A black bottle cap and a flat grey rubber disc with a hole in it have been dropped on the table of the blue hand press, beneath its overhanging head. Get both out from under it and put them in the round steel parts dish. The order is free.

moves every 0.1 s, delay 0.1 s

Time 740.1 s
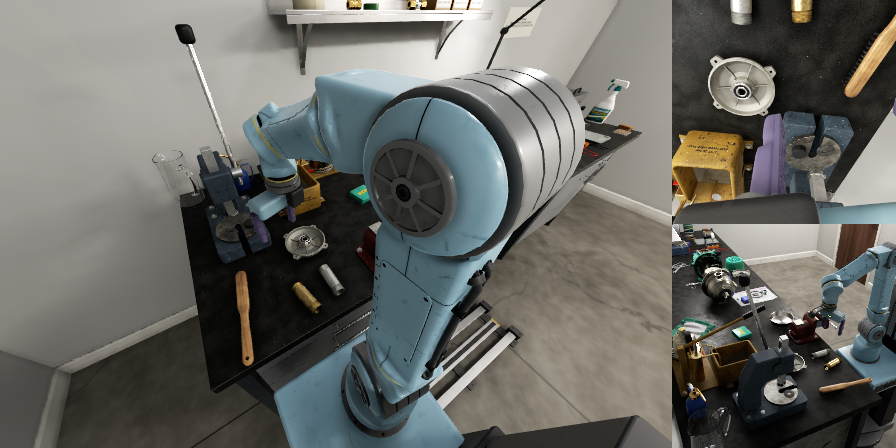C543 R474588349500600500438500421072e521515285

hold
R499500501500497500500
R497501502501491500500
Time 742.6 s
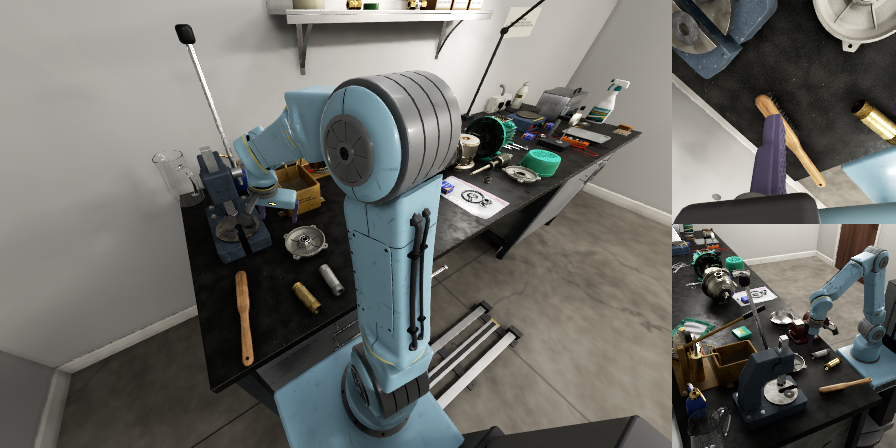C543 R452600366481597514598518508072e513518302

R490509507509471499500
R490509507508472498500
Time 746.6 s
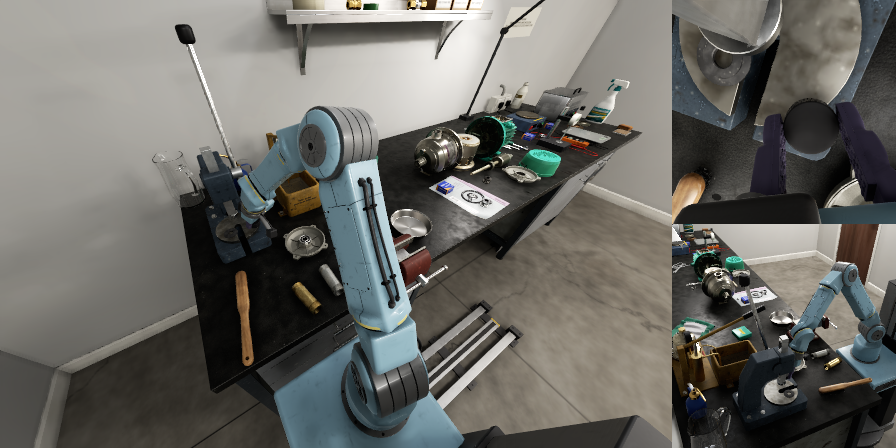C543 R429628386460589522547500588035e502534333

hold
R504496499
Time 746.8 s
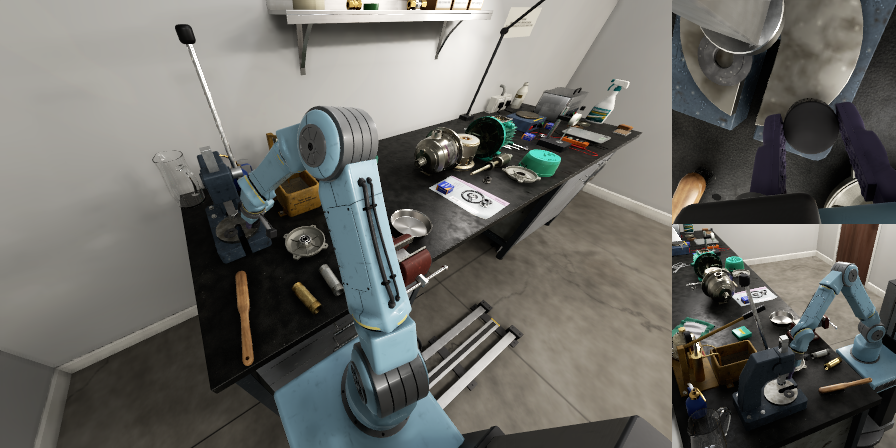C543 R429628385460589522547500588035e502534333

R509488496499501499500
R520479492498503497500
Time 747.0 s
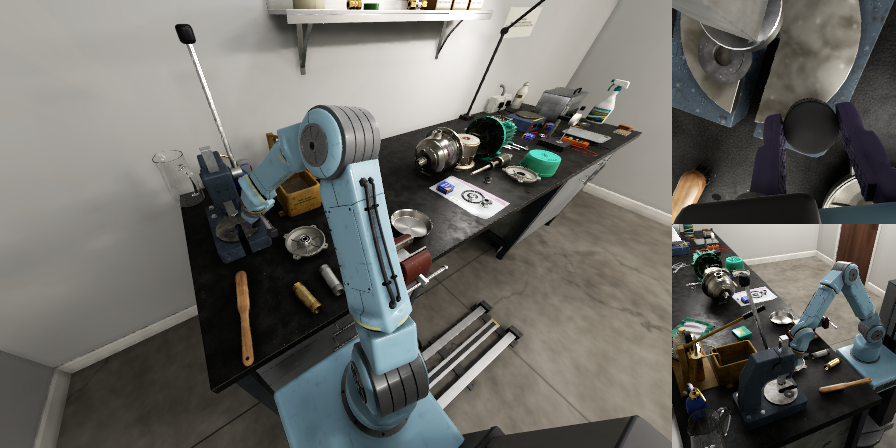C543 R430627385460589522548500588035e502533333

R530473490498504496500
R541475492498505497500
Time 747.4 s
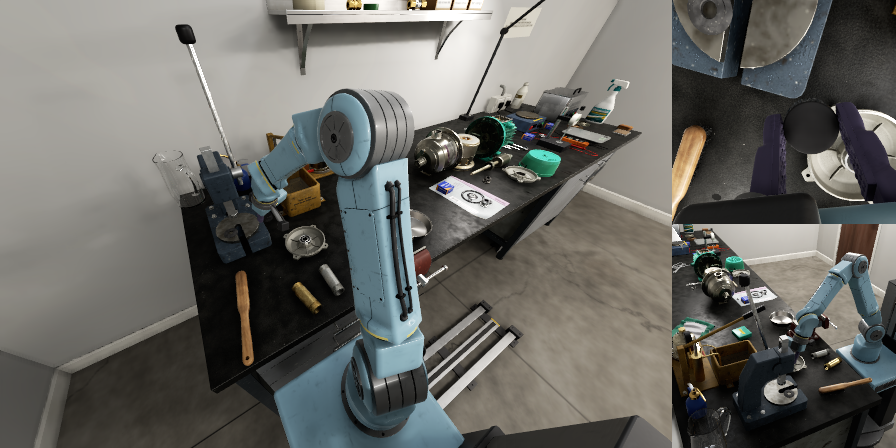C543 R445616382466591522554500584035e510526323

R551496504499507499500
R553499505499508499500
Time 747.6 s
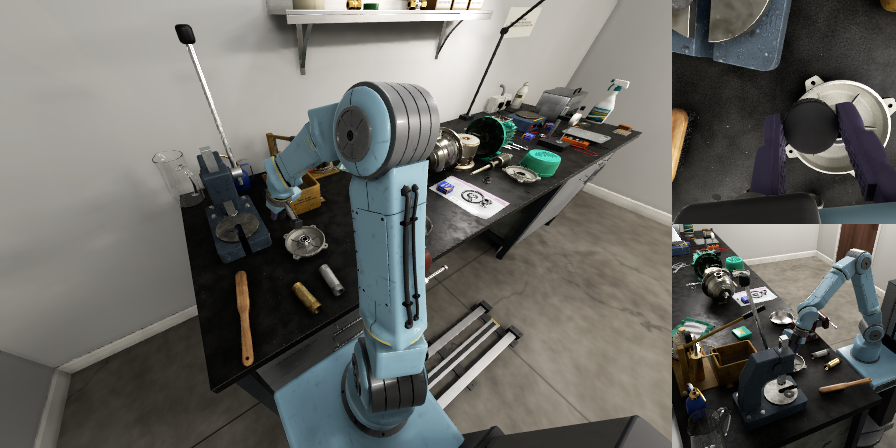C543 R456614383468592523559500581035e515523319

R553500506499508499500
R553500505500508499500
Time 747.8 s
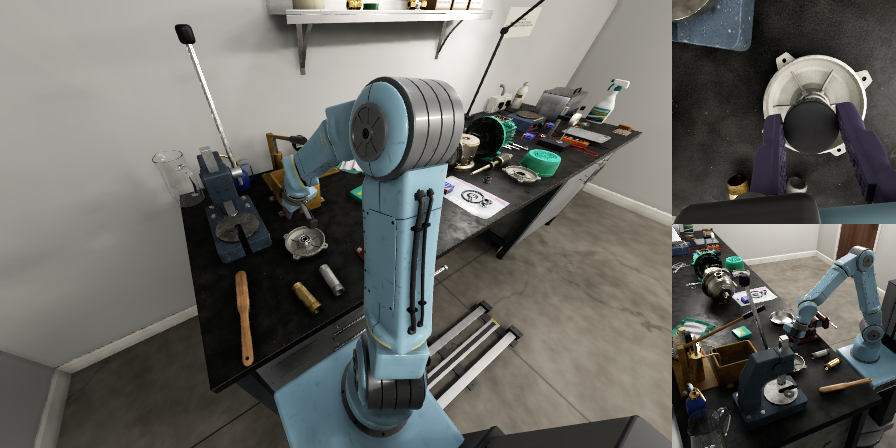C543 R468614384470592525564500577035e520522315

R553500506500508500500
R553500506499508500500
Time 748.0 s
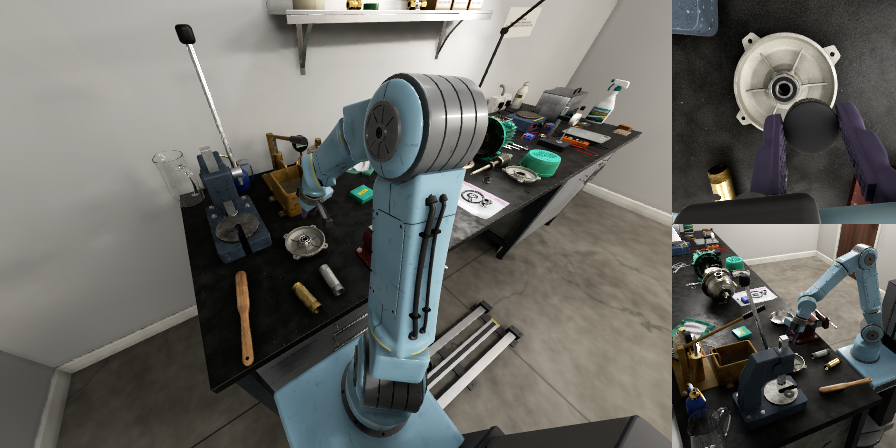C543 R479614385472592526568500573035e523520312

R553500506499508499500
R552499505500508499500
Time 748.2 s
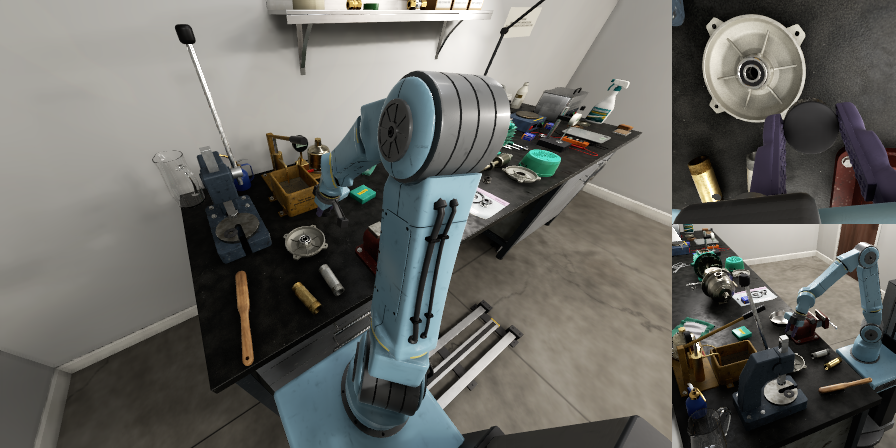C543 R491614386473592527572501569035e527520310

R552499505500508499500e515499494
R553499506499507500500e516500497
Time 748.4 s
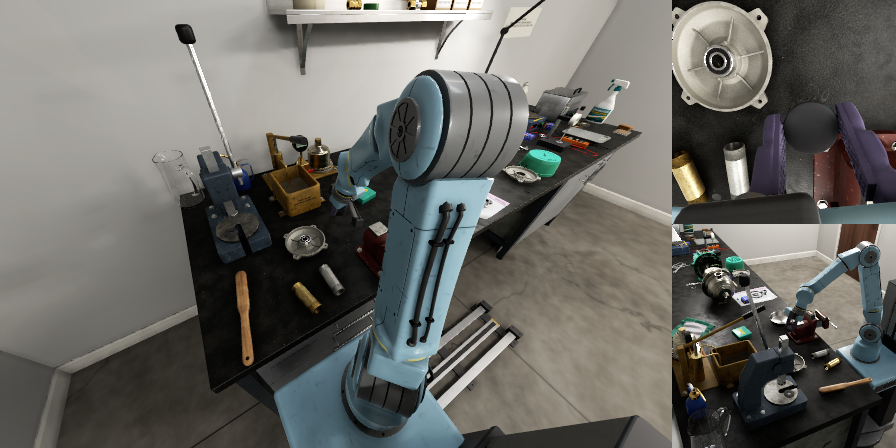C543 R503614388476593529577500564035e529519308

R553500506499507500500e514501499
R553500506499508499500
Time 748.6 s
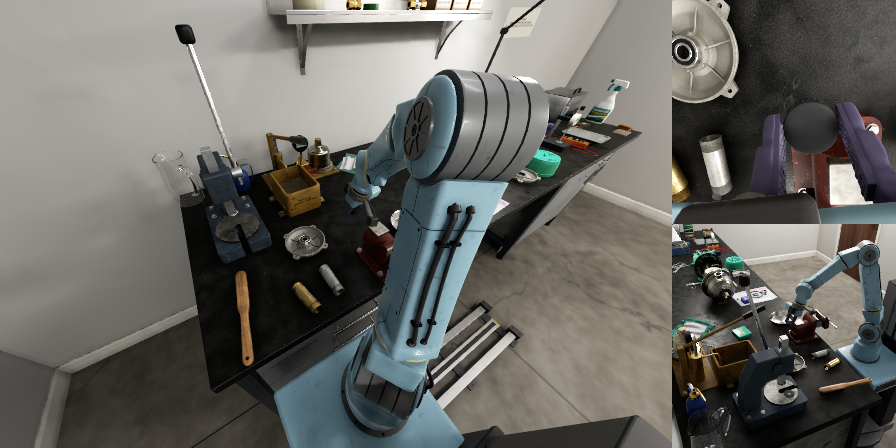C543 R514614389477593529580501560035e533519307

R553501505500509499500
R552503506500508500500
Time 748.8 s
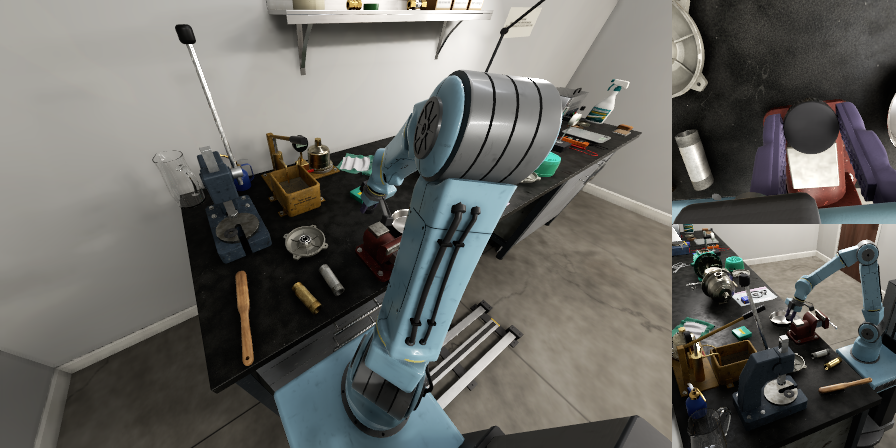C543 R526614390479593530583500555035e536519307

R553506506500508500500
R551511506500508499500
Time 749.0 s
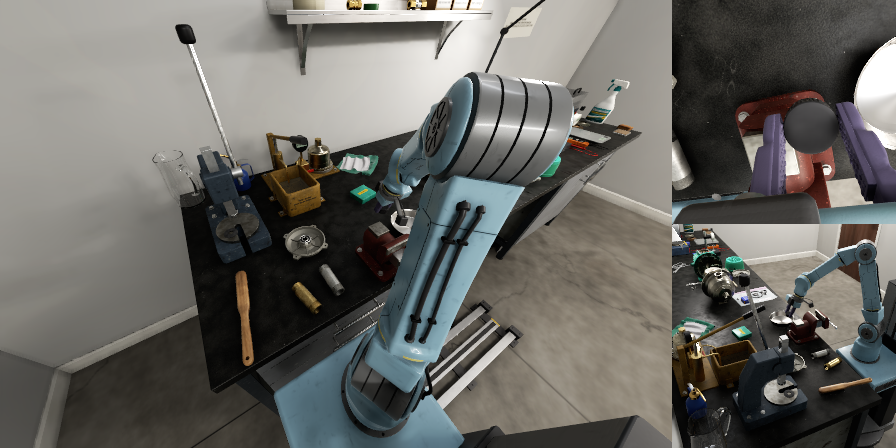C543 R538615392481593531587501550035e539520308

R550515505500507499500
R547520505500507500500
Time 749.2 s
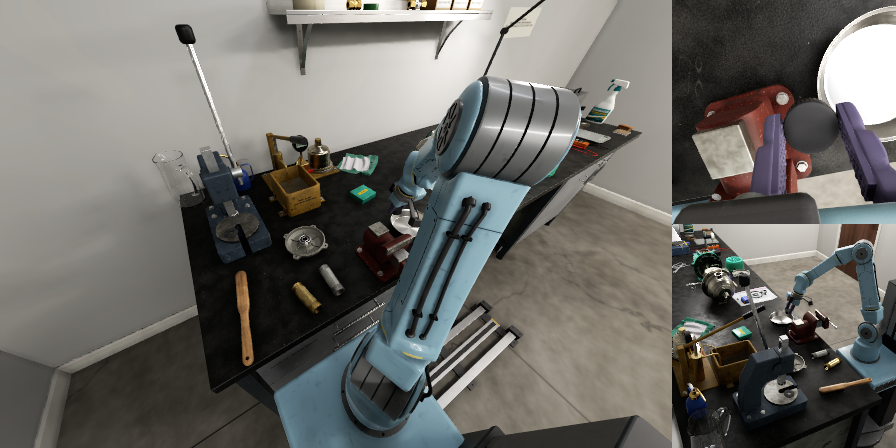C543 R549618393484593533589500545035e543521310

R544525505500507500500
R534523504500506499500
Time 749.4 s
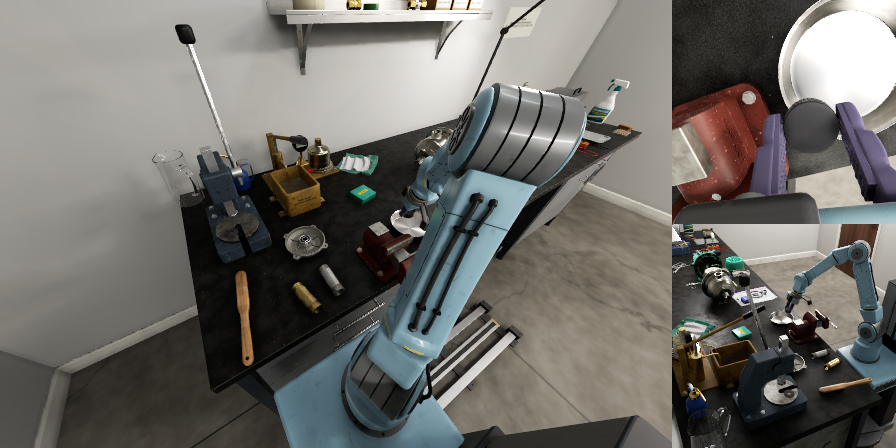C543 R559622394485593533592501540035e549523313

R524516503500504499500
R514509501500502500500
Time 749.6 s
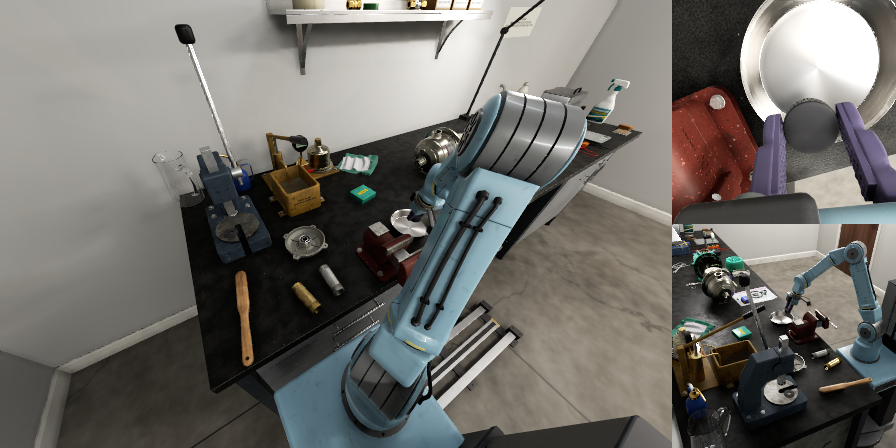C543 R566627395487593534593500536035e553526316

hold
hold
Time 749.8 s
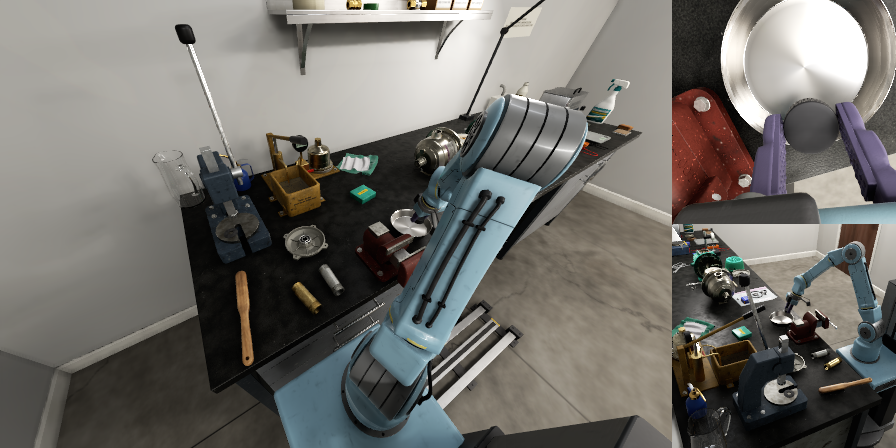C543 R569629395487593534594500535035e556527318

hold
R500500500
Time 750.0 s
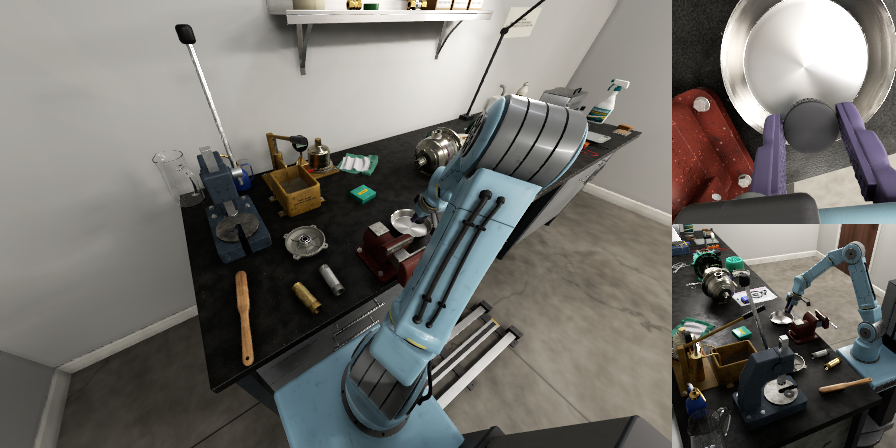C543 R568629395487593534594500535035e556527318

R501502501
R501510502501500500500
R500520503
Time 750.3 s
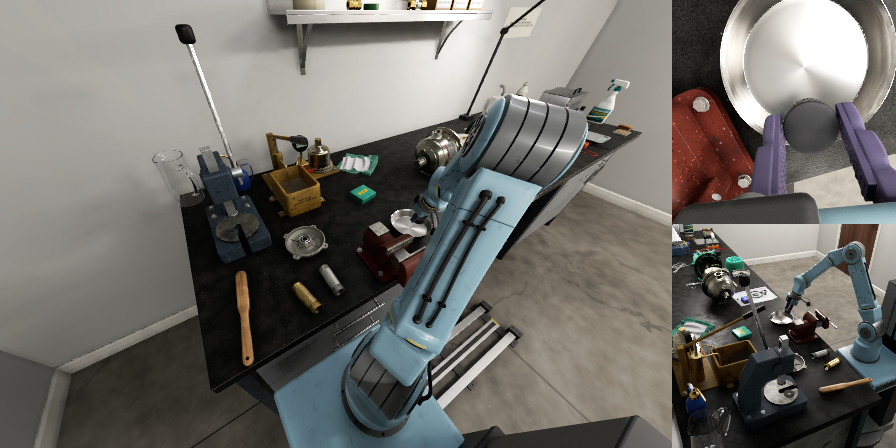C543 R569629395487593534594500535035e556528318

R500528505502500501500
R501531506
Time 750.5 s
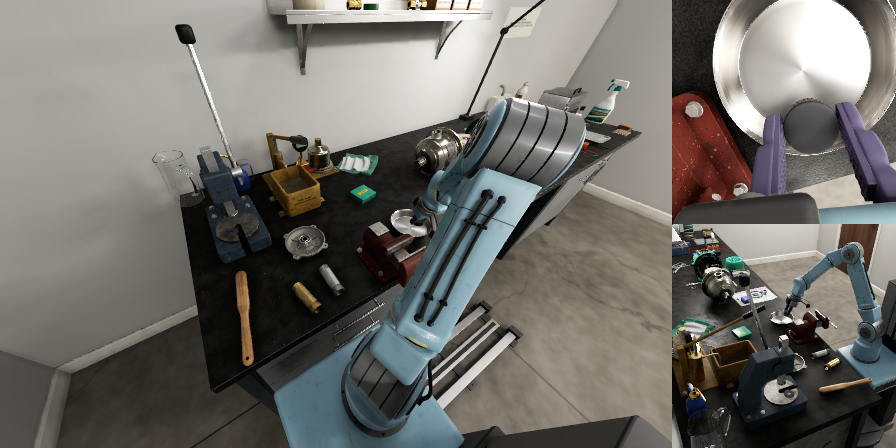C543 R569633396487593535594500535035e558529320

R501525503
R499516502501500500500
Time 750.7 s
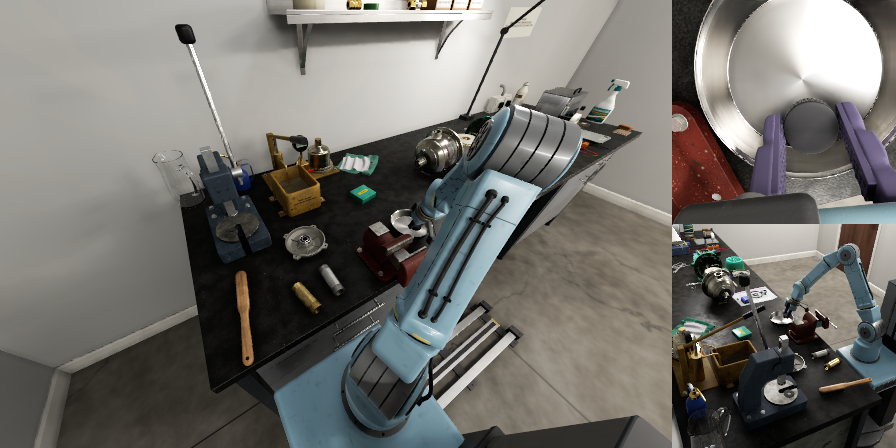C543 R569640397486592536594500535035e562533324

R500507501
R501502500
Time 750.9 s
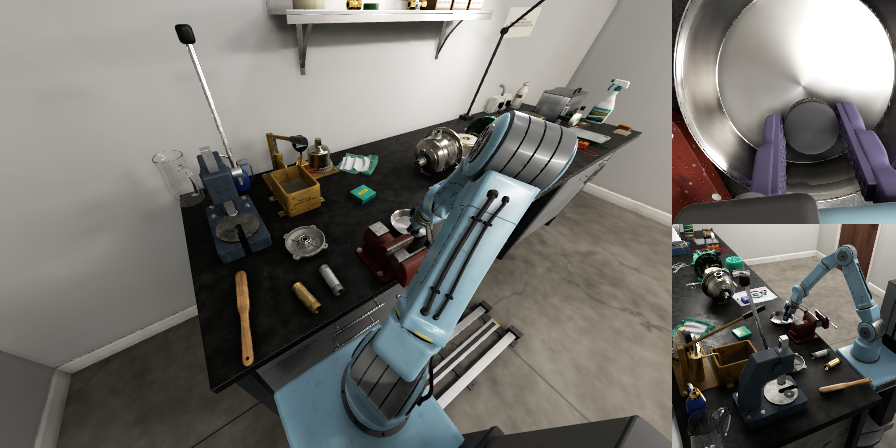C543 R569644397486592536594500535035e565535326

hold
hold
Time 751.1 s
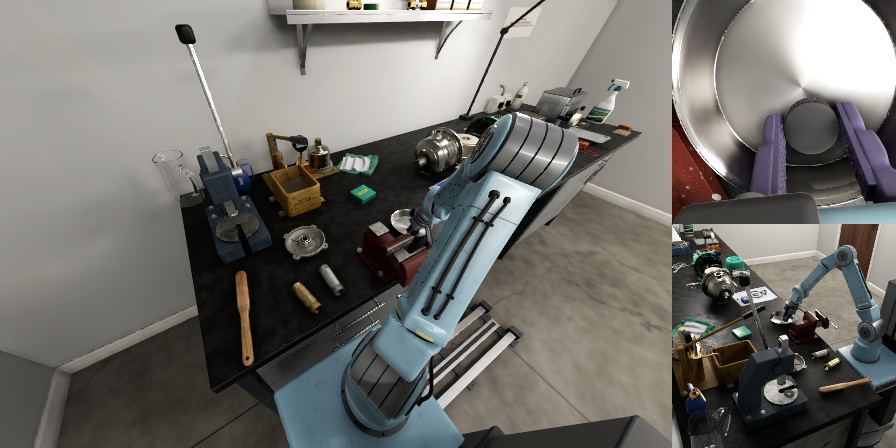C543 R569644397486592537594500535035e565535326

R500501500500500500510
R500501500500500500509
hold
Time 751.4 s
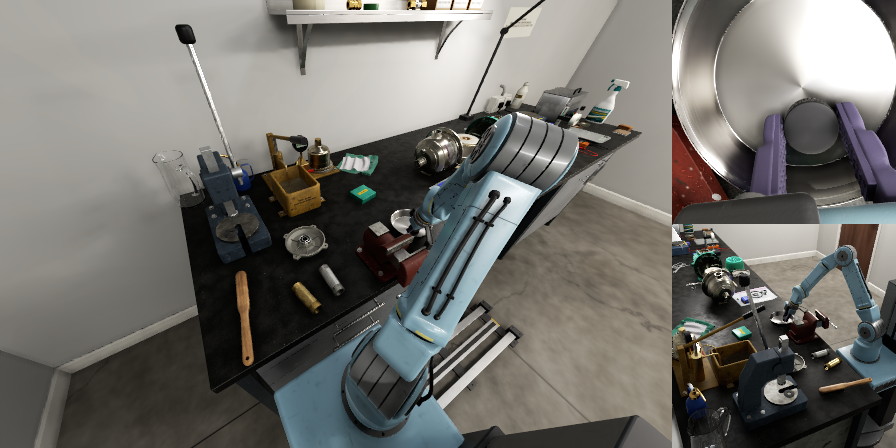C543 R569644397486592537594500535035e565535326

hold
hold
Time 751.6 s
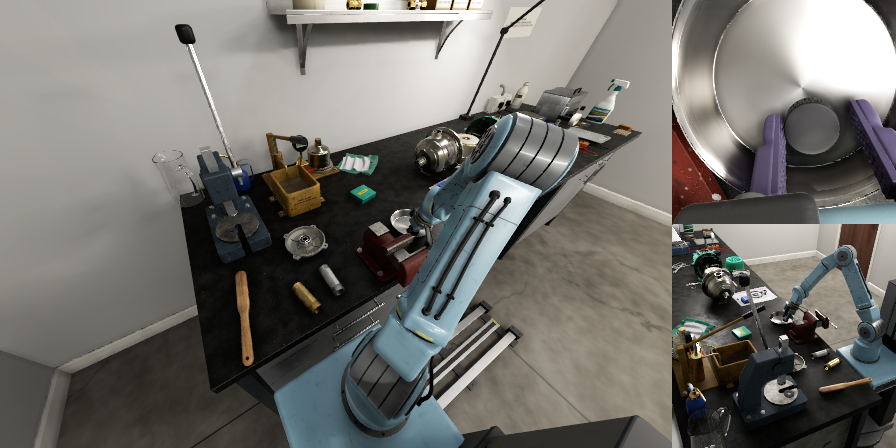C543 R569645397486592537594500535044e565535326

hold
R500489499
R500477497
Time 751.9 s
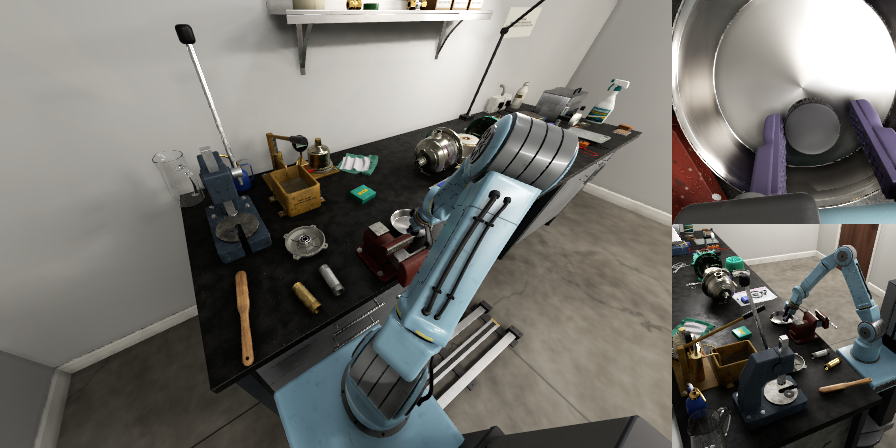C543 R569645397486592537594500535044e565535326

R498464495499500500500
R495455495499500500508
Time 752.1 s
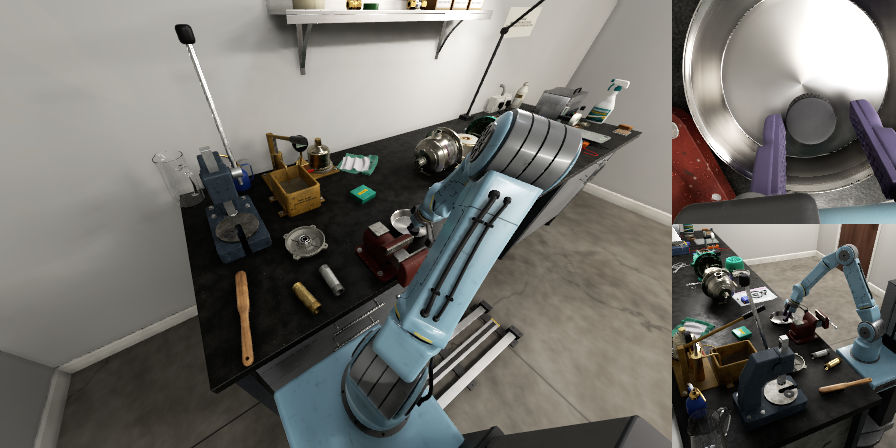C543 R569640397486592537594500535044e563533323

R487451495499500499500
R478455494498499499500
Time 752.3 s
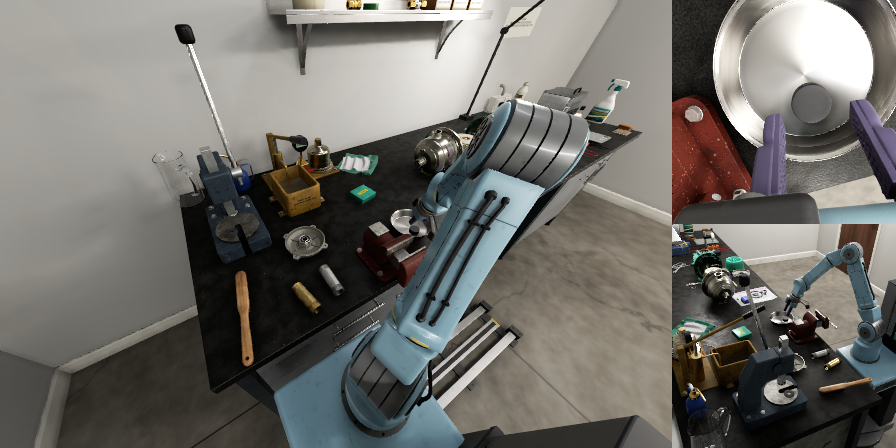C543 R568630396486592536594500535044e557528318

R465466492498498500500
R454478489499497500500
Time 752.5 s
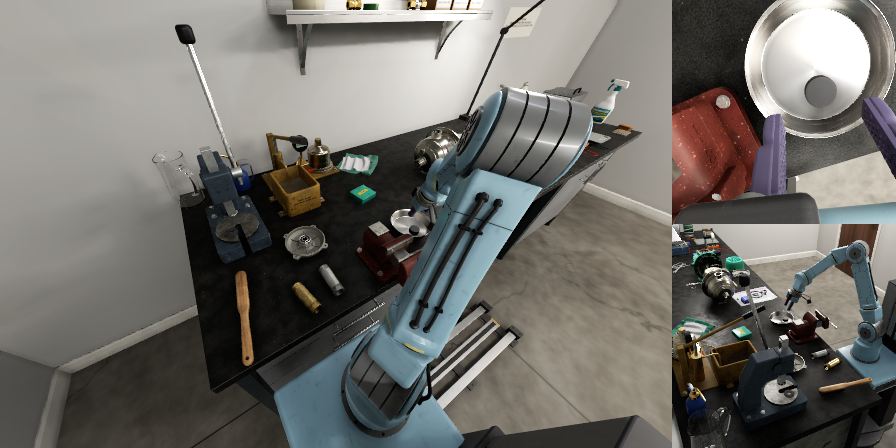C543 R563620394487593535593500536052e550524313

R448489488499497500500
R446496488499497500500
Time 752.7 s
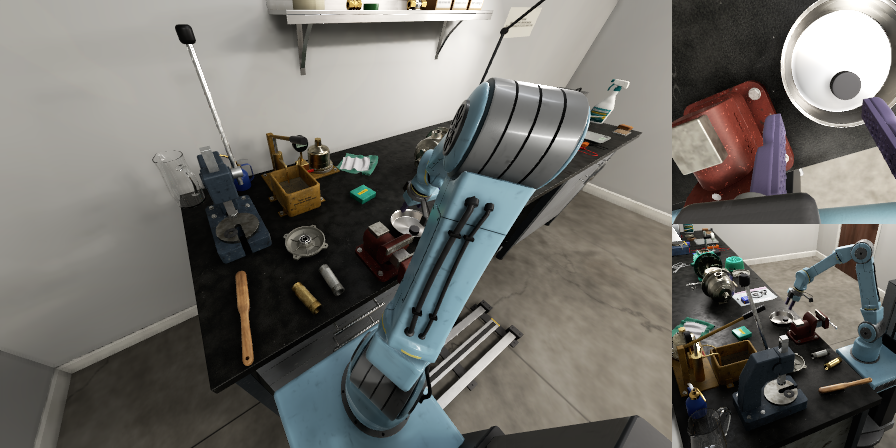C543 R554615392486593534593500538052e543521308

R446499488500497500500
R447500488500497500500
